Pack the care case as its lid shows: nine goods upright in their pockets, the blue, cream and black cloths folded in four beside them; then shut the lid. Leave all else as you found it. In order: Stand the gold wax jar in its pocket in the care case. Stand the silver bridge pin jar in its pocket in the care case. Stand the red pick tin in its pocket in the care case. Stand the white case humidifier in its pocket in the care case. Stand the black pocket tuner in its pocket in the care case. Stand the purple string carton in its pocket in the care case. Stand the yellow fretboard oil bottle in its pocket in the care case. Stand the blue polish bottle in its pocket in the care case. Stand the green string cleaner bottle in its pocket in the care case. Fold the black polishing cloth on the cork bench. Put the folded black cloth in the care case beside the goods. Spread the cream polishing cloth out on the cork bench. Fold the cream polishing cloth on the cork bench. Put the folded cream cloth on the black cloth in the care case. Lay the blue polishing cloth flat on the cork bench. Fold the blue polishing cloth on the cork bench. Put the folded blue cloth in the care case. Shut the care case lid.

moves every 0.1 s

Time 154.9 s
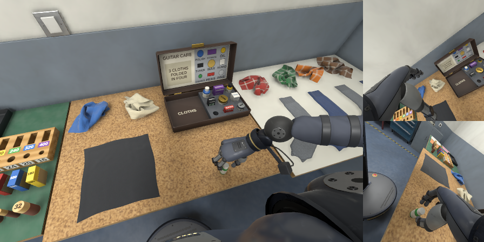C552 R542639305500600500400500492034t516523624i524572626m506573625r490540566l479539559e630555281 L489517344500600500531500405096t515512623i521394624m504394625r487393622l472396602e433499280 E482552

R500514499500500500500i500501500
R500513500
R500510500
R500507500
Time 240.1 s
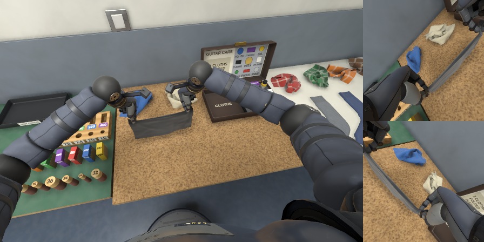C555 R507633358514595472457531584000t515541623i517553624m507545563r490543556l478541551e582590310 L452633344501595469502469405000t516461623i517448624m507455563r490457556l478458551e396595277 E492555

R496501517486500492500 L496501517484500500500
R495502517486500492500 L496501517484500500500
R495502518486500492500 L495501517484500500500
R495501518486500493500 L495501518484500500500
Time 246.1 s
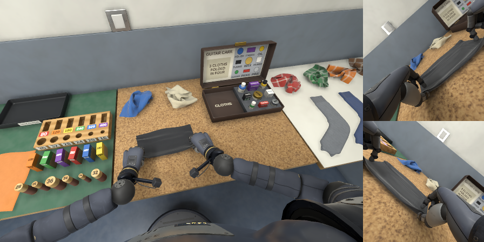C555 R514666332482592535457461582006t515532625i515562625m506544571r490540565l479539558e606612264 L458666318499592539502539408006t515468624i515438625m506455572r490460563l478461556e392614233 E492555

R500497500499500500500t500494500i499505500m500500502r500500502l500500502 L500497500499500500500t500506500i499494500
R500497500498500500500m500500502 L500497500498500500500t500503500i500497500m500501501r500500502
R500496501498500499500t500496500i500505500m500500502 L501496501497500500500t500506500i500495500m500501501r500500502l500500501
R499494501497500498500i500504500 L500494501496500500500t500504500
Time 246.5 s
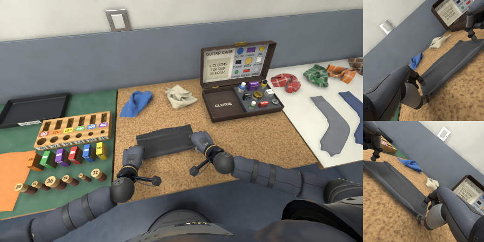C555 R514665332483593532457464583013t515527624i515567625m506544574r490540566l478539560e606611266 L458665318499593536503536407013t515473624i515433625m506456574r490460565l478460559e392614234 E492555

R499489501495500497500t500494500i500506500 L500490501495500500500t500506500i500494500m500500501
R499486501493500497500t500497500i500503500 L499486502493500500500i500496500l501501501
R499483504493500496500t500494500i500506500 L498483504492500500500t500506500i500494500e493491516
R498482508492500496500t500497500i500503500 L496481507491500500500t500504500
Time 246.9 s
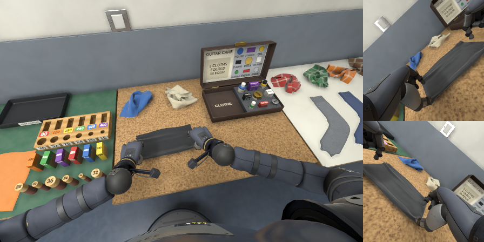C555 R514659333488596523456474586022t515521624i515573625m506544574r490540566l478539560e606609272 L458659319499596526503526404022t515479624i515427625m506456574r490460566l479461560e390612239 E492555

R496480514490500495500t500496500i499504500 L492480512489500500500t500504500
R494478519489500494500t500497500 L489478518487500499500i499498500
R493476523489500494500i500502500 L487477521487500499500
R493477523489500494500t500498500e485484535 L486477521488500499500t500501500i500498500
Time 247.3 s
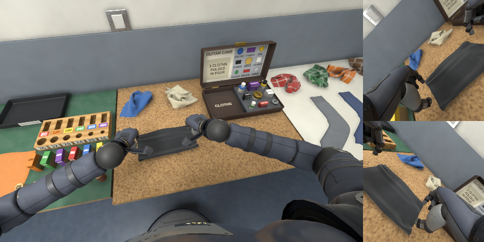C555 R512650340496600508454491589026t515518624i515575625m506544574r490540566l478539560e602604285 L453650325500600509503509400026t515482624i515425625m506456574r490460566l479461560e387606248 E492555

R495480519491500495500i500501500 L488480517490501500500
R496485513493500497500 L492485512493500500500
R498493506 L497492505496500500500
hold
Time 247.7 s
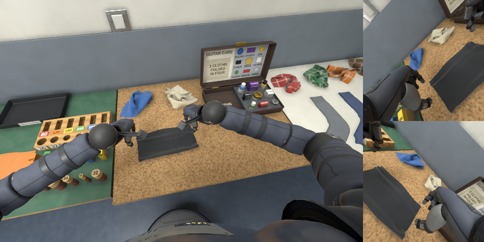C555 R510645345500600500454500589027t515517624i515576625m506544574r490540566l478539560e598600294 L450645329500600500502500400027t515482624i515423625m506456574r490460566l479461560e386602255 E492555

L500500500
hold
hold
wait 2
R501500501
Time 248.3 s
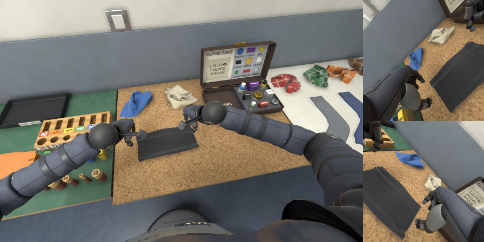C555 R510645345500600500454500589027t515517624i515576625m506544574r490540566l478539560e598600294 L450645329500600500502500400027t515482624i515423625m506456574r490460566l479461560e386602255 E492555

hold
hold
hold
R497501499500496500500 L498499503
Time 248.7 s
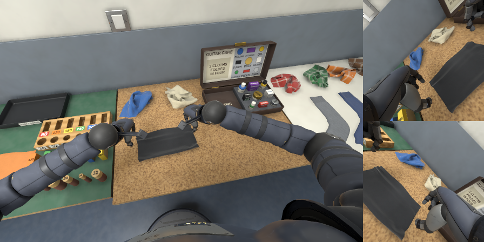C555 R511645345500600500454500589027t515517624i515576625m506544574r490540566l478539560e598600294 L450645329500600500502500400027t515482624i515423625m506456574r490460566l479461560e386602255 E492555

R494502498500492500500i500501500 L496498507501501500500t501501500
R491503498500488500500 L493497512
R488504498500485500500t500499500 L492497515501501500500t500501500
R487505497500483500500 L491496516501502500500
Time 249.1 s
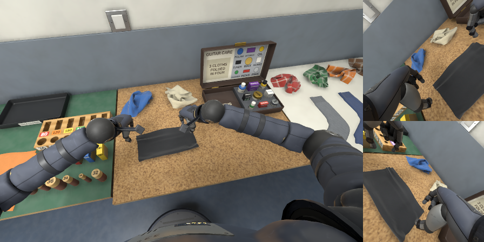C555 R506647344500600500438500578028t515517624i515577625m506544574r490540566l478539560e597599295 L447644335500600501501501400028t515483624i515423625m506456574r490460566l479461560e386601256 E492555

R487505497500482500500 L491496516t500501500i500499500
R487505497500483500500 L491496516501501500500
R486505496500483501500i500501500 L491496516502502500500
R486505496500483501500 L491496516
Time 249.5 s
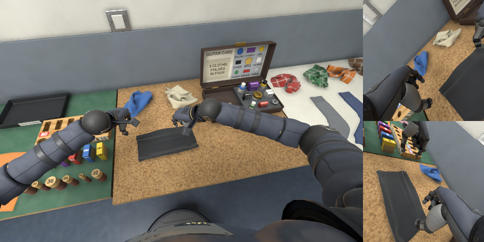C555 R501649343500600500420500560029t514517624i515577625m506544574r490540566l478539560e595597298 L443642342500600503498503400029t515484624i515423625m506456574r490460566l479461560e385599258 E492555

R487504497500483500500t500499500 L491496516502501500500t500501500
R487504497500483500500 L492496516502502499500e497493506
R487504497500483500500 L491496516i500499500
R487505497500483500500 L490496516501501500500
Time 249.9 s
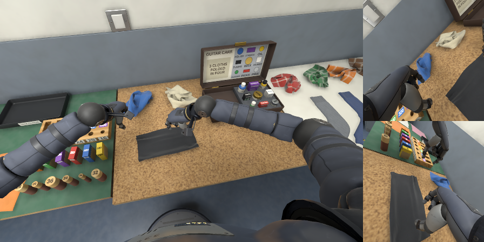C555 R495651342500600500407500538030t514516624i515578625m506544574r490540566l478539560e591595302 L440640349501600505496505400030t515484624i515422625m506456574r490460566l479461560e384596261 E492555

R487505497500483500500t501499500i500501500 L491496517501502500500t500501500i500499500
R487505497500483500500 L491497516501502500500
R487505497500483500500 L491496516502501500500i500499500
R487504497500482501500t500499500 L491496516502501500500
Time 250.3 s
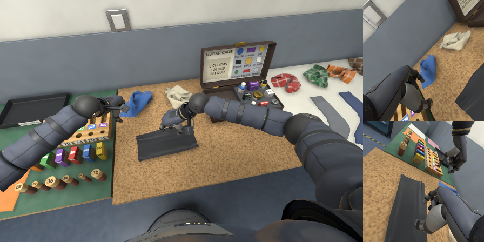C555 R489653340500600500401500513031t515515624i515578625m506544574r490540566l478539560e585594306 L436639356501600507494507400031t515485624i515421625m506456574r490460566l479461560e385594263 E492555

R489504497500482500500i500501500e484496509 L492496515502502500500t500501500
R491504498500483500500 L494497512
R493504499500484500500 L495498510501501500500
R493509498500488500500 L495498513502501500500
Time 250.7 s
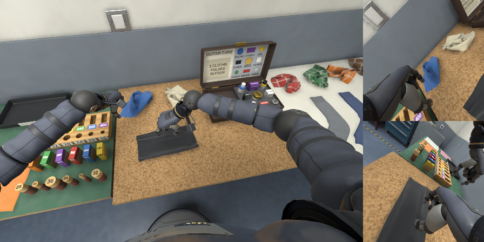C555 R485655340500600500401500489032t515515624i515579625m506544574r490540566l478539560e579593309 L433638361501600508492508401032t515486624i515421625m506456574r490460566l479461560e385593266 E492555

R493513498500492500500 L494498518
R495518498500493500500 L493499521503500500500
R499520500500493500500 L494499521503500500500
R500517500500494500500 L497500517503500500500
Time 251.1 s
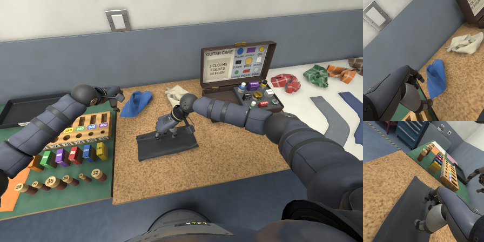C555 R484663339500600500402500479032t515515624i515579625m506544574r490540566l478539560e573596309 L431637370501599512491512401032t515486624i515421625m506456574r490460566l479461560e388593269 E492555

R500512500500496500500 L498499513
R500507499500497500500 L499500506501500500500
hold
L499500499
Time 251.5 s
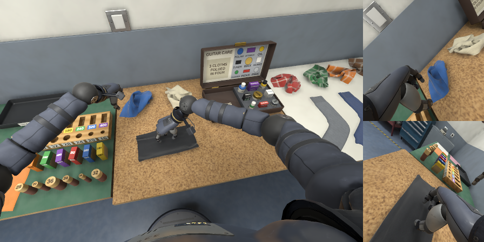C555 R484665339500600500403500475032t515515624i515579625m506544574r490540566l478539560e571598308 L430637372501599513491513401032t515486624i515421625m506456574r490460566l479461560e389593271 E492555

hold
R500500500
R500504500
R500508499
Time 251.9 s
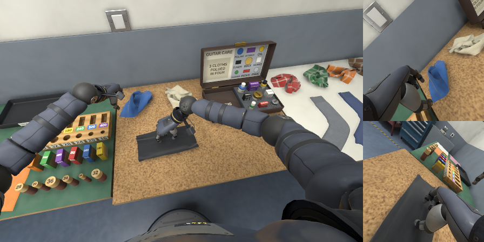C555 R484666339500600500403500475032t515515624i515579625m506544574r490540566l478539560e571598308 L430637372501599514491514401032t515486624i515421625m506456574r490460566l479461560e389593271 E492555

R499508499500501500500
R499506499
R500505499
R500505500
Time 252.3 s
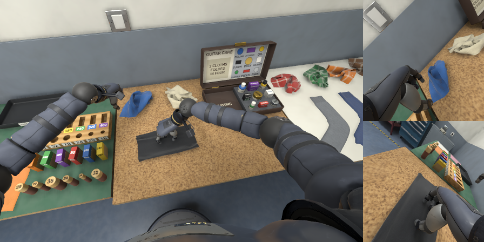C555 R484669339500600500403500476032t515515624i515579625m506544574r490540566l478539560e570599307 L430637372501599513491514401032t515486624i515421625m506456574r490460566l479461560e389593271 E492555

hold
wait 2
Rt500504500i501496500
Rt500511499i501489499m500500498r500500498l501500498
Rt501518497i502483497m500500497r500500497l501500497
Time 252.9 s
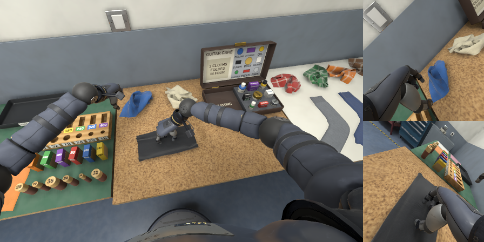C555 R483669339500600500403500476027t515517624i516575625m506544574r490540566l479539560e570600307 L430637372501599514491514401032t515486624i515421625m506456574r490460566l479461560e389593271 E492555

Rt501517497i501485497m500500497
Rt500510498m500500497r500500497l501500497
Rt499502501i499499501m500500497r500500497
Rt499498501i499502501m500500498r500500498
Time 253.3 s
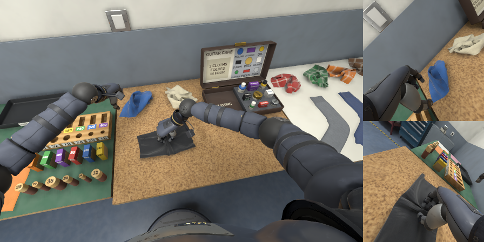C555 R484669339500600500403500476005t516532622i516562623m506544569r490540562l479539556e570600307 L430637372501599513491513401032t515486624i515421625m506456574r490460566l479461560e389593271 E492555

Rt499494502i499505502m500500502r500500501l500500501
Rt499491502i499509502m500500505r500500502l500500503
Rt499490502i499509502m500500505
Rt500491501i499507501m500500502r500500502l500500503
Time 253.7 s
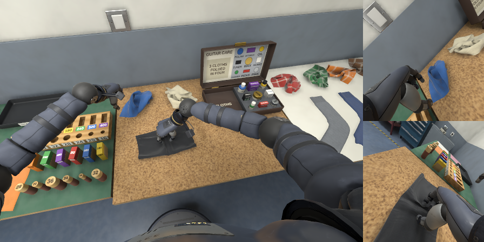C555 R483669339500600500403500476016t515526624i515570625m506543573r490540563l479539558e570600307 L430637372501599514491514401032t515486624i515421625m506456574r490460566l479461560e389593271 E492555

Rt500493500i499505500m500500501r500500502
Rt500495500m500500501
Rt500496500i500503500r500500502
Rt501504500i501497500
Rt501513498i501488498m500500498r500501499l500500498
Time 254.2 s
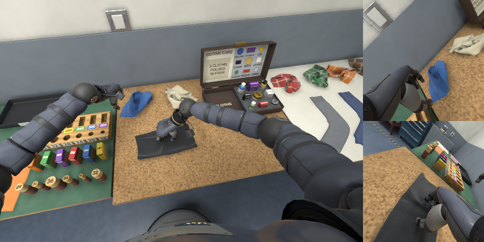C555 R483669339500600500403500476023t515521624i515573625m506543574r490540566l479539560e570600307 L430637372501599514491514401032t515486624i515421625m506456574r490460566l479461560e389593271 E492555

Rt502523495i503478495m500500497r500500497
Rt502525492i503476492m500500497l501500497
Rt501518494i502483494m500500497r500500497l501501497
Rt500507499i500495499m500500497r500500497
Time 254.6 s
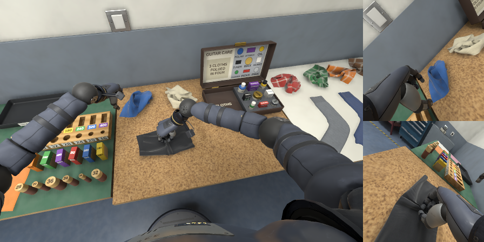C555 R484669339500600500403500476000t516539621i517555621m506544571r490540563l479539556e570600307 L430637372501599513491513401032t515486624i515421625m506456574r490460566l479461560e389593271 E492555

Rt500505499i500496499m500500497r500500497l500500498
Rt500503500i500498500m500500497r500500497l500500498
Rt500504500i500497500m500500497l500500498
Rt500502500i500498500m500500497r500501497l500501498
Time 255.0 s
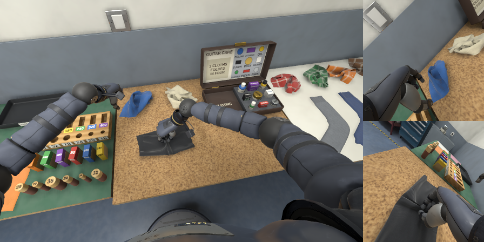C555 R483669339500600500403500476000t516539622i516556623m507544567r491540559l479540554e570600307 L430637372501599514491514401032t515486624i515421625m506456574r490460566l479461560e389593271 E492555

Rt500508498i501492498m500500497l500501498
Rt500507498i501493498
Rt501514495i502487495m500501498r499501499l500501499
Rt502516494i503485494
Rt503524489i505477489r499501499
